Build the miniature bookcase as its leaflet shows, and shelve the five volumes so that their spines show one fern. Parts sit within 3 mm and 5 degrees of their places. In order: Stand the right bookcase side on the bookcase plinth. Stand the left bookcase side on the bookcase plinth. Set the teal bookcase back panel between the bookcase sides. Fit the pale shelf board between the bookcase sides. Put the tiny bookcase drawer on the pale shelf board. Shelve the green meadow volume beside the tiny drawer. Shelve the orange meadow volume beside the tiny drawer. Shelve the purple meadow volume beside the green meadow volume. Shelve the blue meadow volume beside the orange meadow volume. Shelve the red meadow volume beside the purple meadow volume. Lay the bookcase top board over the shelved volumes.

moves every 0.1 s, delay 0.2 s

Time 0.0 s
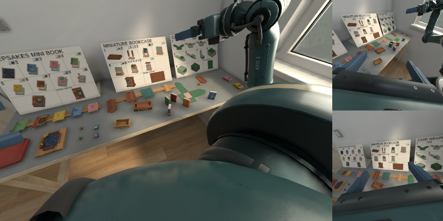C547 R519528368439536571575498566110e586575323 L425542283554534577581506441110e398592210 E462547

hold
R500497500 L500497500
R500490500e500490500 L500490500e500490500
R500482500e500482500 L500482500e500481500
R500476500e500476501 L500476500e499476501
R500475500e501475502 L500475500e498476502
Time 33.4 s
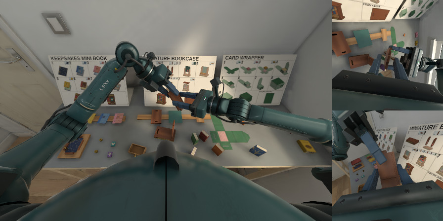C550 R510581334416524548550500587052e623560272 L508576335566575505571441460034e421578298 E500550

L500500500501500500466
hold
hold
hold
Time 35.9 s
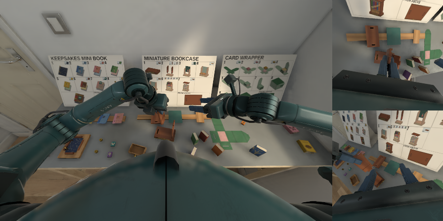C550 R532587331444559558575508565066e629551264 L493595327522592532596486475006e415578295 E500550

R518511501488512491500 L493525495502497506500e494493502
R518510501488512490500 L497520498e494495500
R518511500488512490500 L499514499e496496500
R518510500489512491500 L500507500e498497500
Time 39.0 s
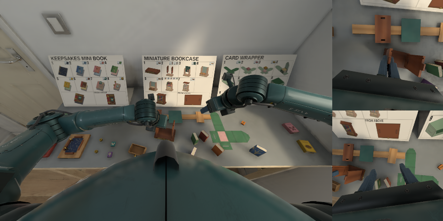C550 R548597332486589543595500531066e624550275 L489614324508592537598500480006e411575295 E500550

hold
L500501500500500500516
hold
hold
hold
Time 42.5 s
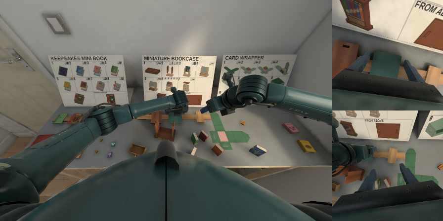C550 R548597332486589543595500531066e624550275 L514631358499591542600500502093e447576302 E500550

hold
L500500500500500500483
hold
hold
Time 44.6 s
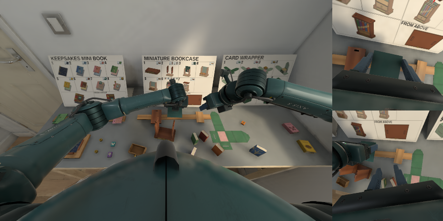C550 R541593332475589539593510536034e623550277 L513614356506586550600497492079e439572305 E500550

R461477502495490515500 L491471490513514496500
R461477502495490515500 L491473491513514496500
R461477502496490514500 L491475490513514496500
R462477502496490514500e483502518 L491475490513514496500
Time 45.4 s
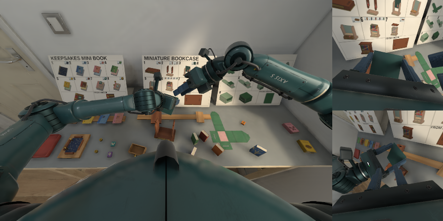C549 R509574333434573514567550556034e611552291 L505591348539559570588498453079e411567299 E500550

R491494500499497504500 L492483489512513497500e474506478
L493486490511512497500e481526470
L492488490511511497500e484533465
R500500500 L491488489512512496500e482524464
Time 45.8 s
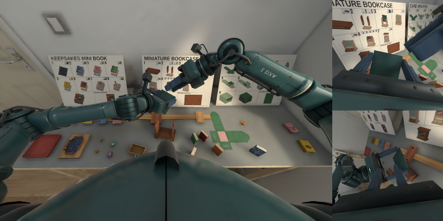C549 R502570334426567507558557558034e606554295 L501583343554544571578505438079e398567291 E500550

L491489488513513496500e479511467
L491491488514513496500e479503471
L492493488512512496500e482500475
L493495491509509497500e486499481
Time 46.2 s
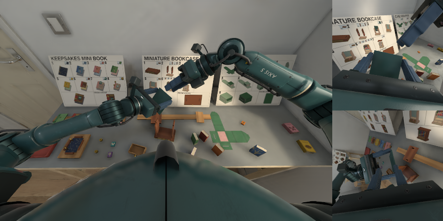C549 R502570334426567507558557558034e606554295 L497579338568529567566514426079e391576277 E500550

L496496494506506498500e492498489
hold
hold
hold
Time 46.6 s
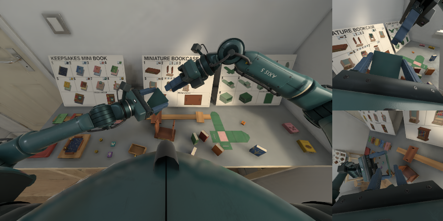C549 R502570334426567507558557558034e606554295 L495576335577518561558521421079e385576269 E500550

R498504498
R495509497
R490514496
R486516497
R485516499
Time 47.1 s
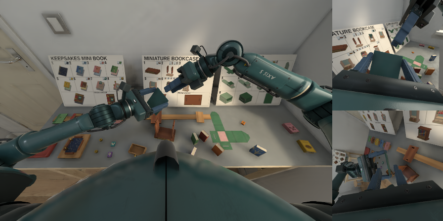C549 R501571333426567507558557558034e606555295 L495576335577518561558521421079e385576269 E500550

R485515501
R488512501
R492508501
R496503501
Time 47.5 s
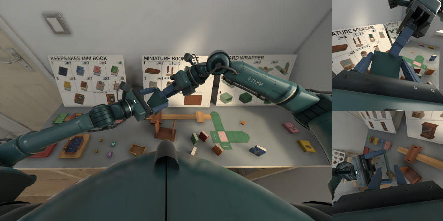C550 R495578332426567507558557558034e602558297 L495576335577518561558521421079e385576269 E500550

hold
R500500500
R500500500501500500466
hold
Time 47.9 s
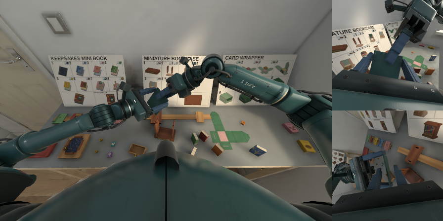C550 R493580333426567507558557558034e600559298 L495576335577518561558521421079e385576269 E500550

hold
hold
hold
hold
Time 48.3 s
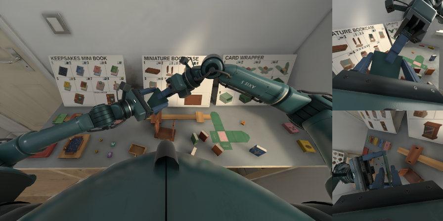C550 R493580333426567507558557558014e601559298 L495576335577518561558521421079e385576269 E500550

L499500500500500500514
hold
hold
hold
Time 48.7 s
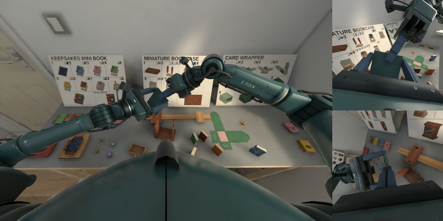C550 R493580333426567507558557558002e601559298 L495576335577518562558521421081e385576269 E500550

hold
hold
R503501502 L495499496e497500494
R506502503501499499500 L488497492499500500500e492499486
R508503502503495495500 L478495493497497501500e487494481
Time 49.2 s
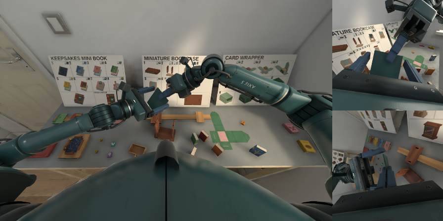C550 R493580333426567507558557558002e601559298 L495576335577518561558521421093e385576269 E500550

R508504499506490492500 L471494500494495502500e486489483
R505504496507488490500 L472495513490492504500e491489495
R503505494508487489500 L476498524488490506500
R502504494508487489500 L479500526487489506500
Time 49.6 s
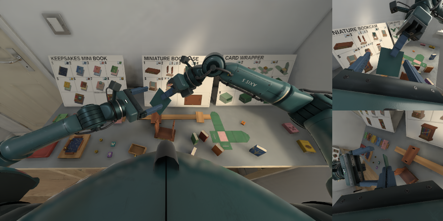C549 R496581333430571505557551565002e601558298 L487575333574522563561518423093e380573263 E500550

R502504494508487490500 L479503522487489506500
R501503493508488490500 L479506515487489506500
R501503493508488489500 L479508511487489506500
R502503493509487489500 L479509507486488506500
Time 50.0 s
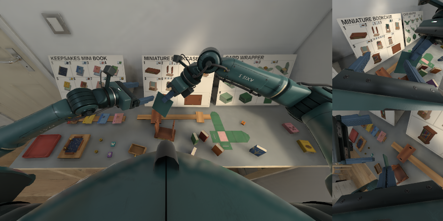C550 R497583331441581502549534580002e598554301 L477575342562540567570510429093e380569267 E500550

R502504494508487490500 L479510504486488506500
R502503494508487490500 L479511502487489506500
R502504494508487489500 L478512501487489506500
R502506494508488490500 L478514498486489506500
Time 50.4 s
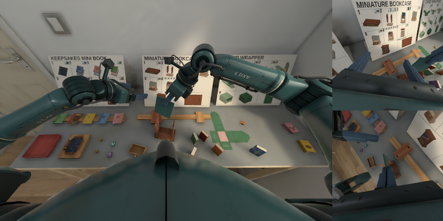C550 R498584328453588503537517591002e595550303 L468578345547558567580503440093e381567270 E500550

R502510495507489491500 L479515493486489506500
R501511497504493494500 L479518486487489506500
R500510499 L479522479487489506500
R500506500500500500500 L479524473486489506500
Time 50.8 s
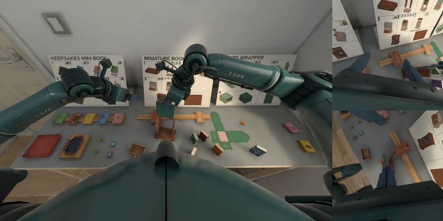C550 R499587326465593506522502598002e591547306 L460584344532573560588499453093e381565272 E500550

L481524472487489505500
L485519477490492504500
L489513484493495503500e497496496
L495507492496497502500
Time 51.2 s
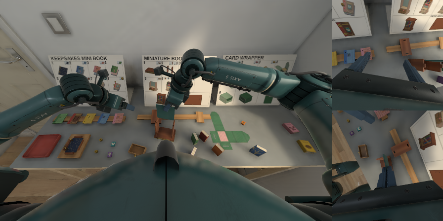C550 R499590326467594507520500598002e591548306 L451594334517586549595499468093e379564269 E500550

R500500500
hold
hold
R499501501499499497500
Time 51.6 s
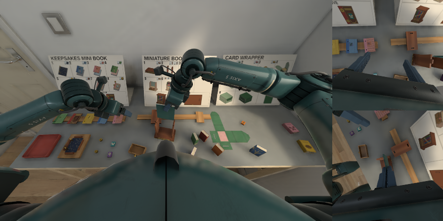C550 R499590326467594507520500598002e591548306 L448597330512589544596500473093e378564268 E500550

R498502501499499494500
R498502501499499495500
hold
L500499500
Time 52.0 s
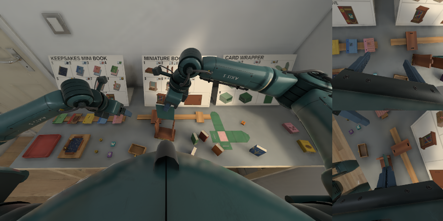C550 R499590326470595505519500598002e588547307 L448597330512589544596500473093e378564268 E500550

hold
hold
hold
R500501500
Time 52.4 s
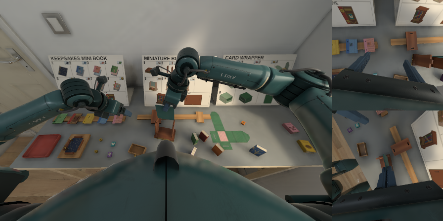C550 R498590326472596505518500598002e587547308 L448597330512589544596500473093e378563268 E500550

R500503500
R500504500
R500504501
R499503501
R500504500
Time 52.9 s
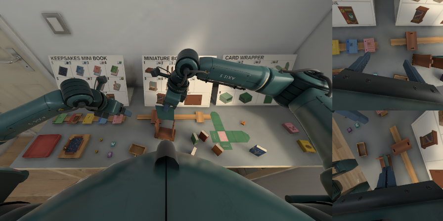C550 R498591326472596505518500598002e587548307 L448597330512589544596500473093e378563268 E500550

R501504500500500501500
R502503499501500503500
R503502499501500505500
R503501499501500504500
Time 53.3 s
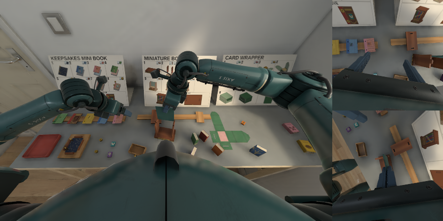C550 R499593326472596505519500598002e588548307 L448597330512589544596500473093e378563268 E500550

R502501500500500503500
hold
hold
hold
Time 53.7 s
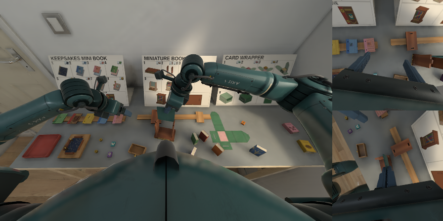C549 R499593326466594506519500598002e591550305 L448597330512589544596500473093e378563268 E500550

R500504500
R500510500
R501517500
R501522500
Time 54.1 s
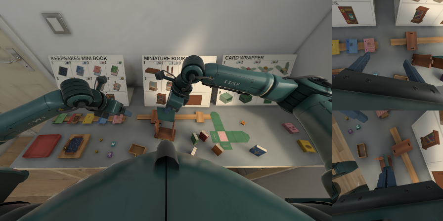C549 R499595326466594506518501598002e591551305 L448597330512589544596500473093e378563268 E500550

R501526500
R500526501
R500526501
R500525500
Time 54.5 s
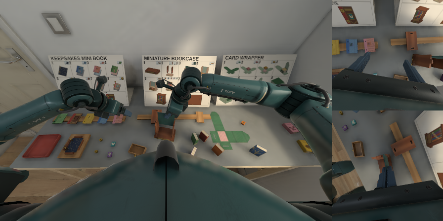C550 R500604326466594506518501598002e592555304 L448597330512589544596500473093e378563268 E500550

R501520500
R500513500
R500508500
R500505500
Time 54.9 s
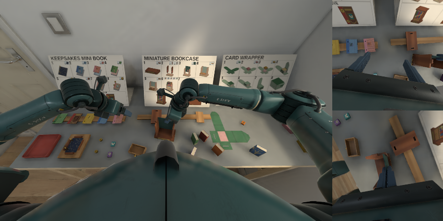C550 R500613326466594505518501598002e591560303 L448597330512589544596500473093e378563268 E500550

hold
hold
R500502500501500500516
Re500497501
R500501500500500500500
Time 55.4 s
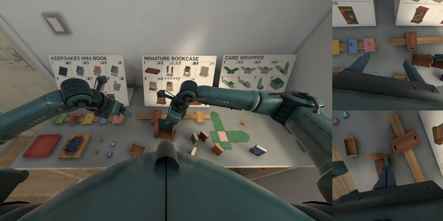C549 R500614326466594506518501598002e591561303 L448597330512589544596500473093e378563268 E500550

hold
L500500500
hold
hold
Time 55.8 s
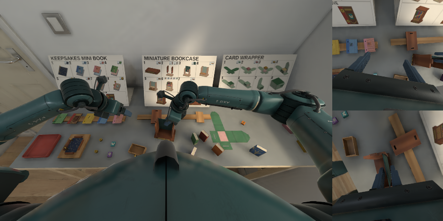C550 R500615326466594506518500598018e591560303 L448597330512589544596500473093e378563268 E500550

R500493500
R500484500
R501473500
R505467502499500500540
R522472509500499501540
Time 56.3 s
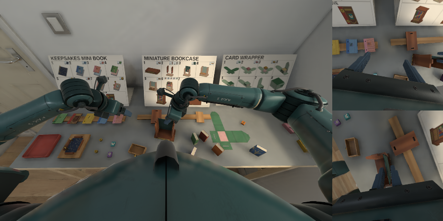C550 R500610326466594506518500598018e592558303 L448597330512589544596500473093e378563268 E500550

R541483516500498501540
R552497520500497501540
R553506521500497500540
R552514521500497500540
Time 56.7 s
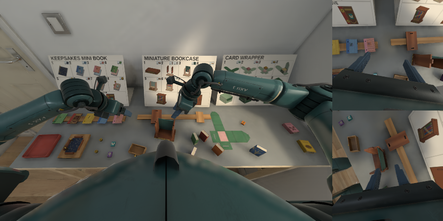C549 R511601331465593505517501599044e599553300 L448597330512589544596500473093e378563268 E500550

R550517520501498501535
R550522519501498501500
R549525519500498500500
R546529518500497500500
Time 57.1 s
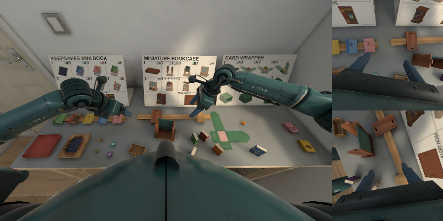C550 R532607339463593505513500599080e611554291 L448597330512589544596500473093e378563268 E500550

R542531516
R532526512501499500500
R521517508501499500500
R510509505
